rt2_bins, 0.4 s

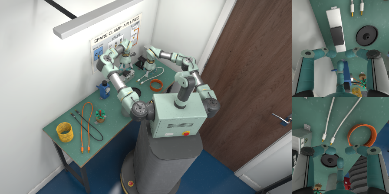R 575 43 915, -1 -1 -100, -83 -56 1, 26, tips 0 -21 132, 19 11 132, -18 10 132. L 591 237 965, 0 -1 -100, -48 -88 1, 26, tips 0 21 132, 18 -10 133, -18 -11 133. Base. Camera -627 422 2188, 60 -20 -78, -15 -98 14

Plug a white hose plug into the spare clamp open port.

0 134 137 123 128 128 128 208 128 128 128 128 128 128 128 128 128 135 129 125 129 129 115 208 128 128 128 128 128 128 128 128 128 128 128 128
